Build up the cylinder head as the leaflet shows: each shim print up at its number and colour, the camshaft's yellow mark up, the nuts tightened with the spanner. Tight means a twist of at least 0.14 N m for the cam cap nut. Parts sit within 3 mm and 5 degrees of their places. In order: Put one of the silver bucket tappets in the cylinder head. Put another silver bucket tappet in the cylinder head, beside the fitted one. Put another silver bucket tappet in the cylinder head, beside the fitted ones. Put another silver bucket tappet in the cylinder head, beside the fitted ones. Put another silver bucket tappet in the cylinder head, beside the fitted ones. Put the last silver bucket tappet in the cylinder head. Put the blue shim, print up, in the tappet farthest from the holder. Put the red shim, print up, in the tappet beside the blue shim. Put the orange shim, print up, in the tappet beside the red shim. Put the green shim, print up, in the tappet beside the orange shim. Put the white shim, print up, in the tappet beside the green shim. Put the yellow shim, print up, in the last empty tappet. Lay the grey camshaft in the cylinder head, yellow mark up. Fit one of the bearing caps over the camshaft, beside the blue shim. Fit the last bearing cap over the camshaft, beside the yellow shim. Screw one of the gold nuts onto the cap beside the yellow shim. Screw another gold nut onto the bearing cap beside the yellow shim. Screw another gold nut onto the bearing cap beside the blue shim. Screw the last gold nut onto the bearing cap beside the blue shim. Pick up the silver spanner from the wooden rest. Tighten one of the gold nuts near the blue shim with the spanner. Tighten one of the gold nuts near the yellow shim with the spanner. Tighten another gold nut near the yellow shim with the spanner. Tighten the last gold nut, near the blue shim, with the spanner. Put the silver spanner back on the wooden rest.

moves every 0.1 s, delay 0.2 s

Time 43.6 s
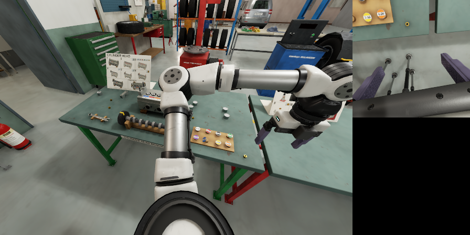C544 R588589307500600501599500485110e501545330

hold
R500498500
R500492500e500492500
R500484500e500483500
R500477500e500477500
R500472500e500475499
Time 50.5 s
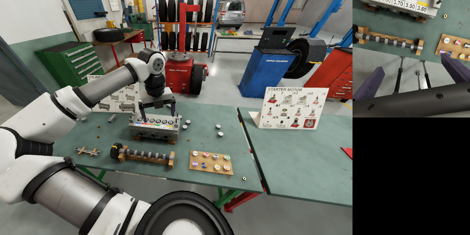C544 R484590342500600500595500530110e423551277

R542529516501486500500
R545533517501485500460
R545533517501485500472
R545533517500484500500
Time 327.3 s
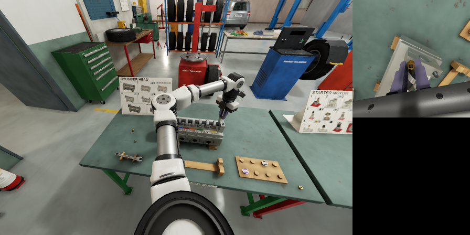C544 R571624377501600500551500414022e490571335

R500499500500496500500
R500499500500476500500
R500500500500454500500
R500500500500443500500
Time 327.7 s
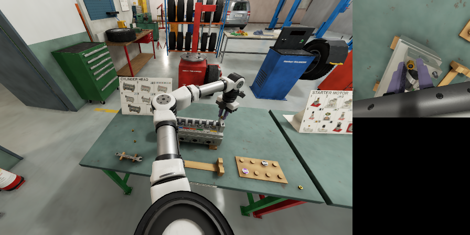C544 R571624377501600500553500415021e490571335

R500500500500441500500
R500500500500440500500
R500500500499440500500
R500500501499440500500
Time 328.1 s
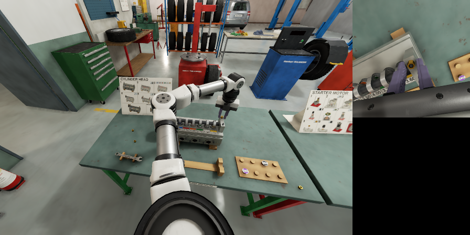C544 R571624377501600501599499483021e490569335

R500500501500440500500
R500500500500440501500
R500500499500441500500e500499500
R500500500500441500500
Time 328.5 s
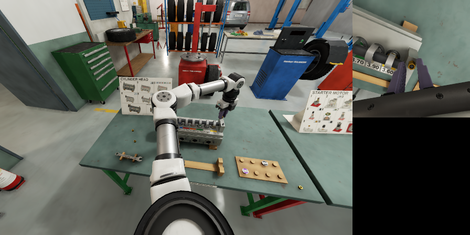C544 R571624377500600501577499564021e490567335

R500500500500440500500
R500500500500440500500
R500500500500440500500
R499500500500440500500
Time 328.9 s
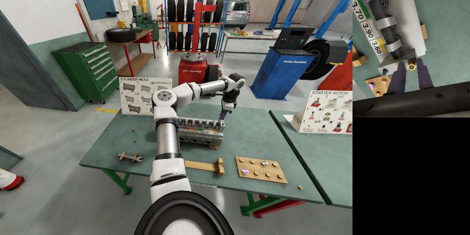C544 R571625377499600501501499600021e491566335

R500500500500440500500
R500500500500440500500
R500500500500440500500
R500500500499441500500
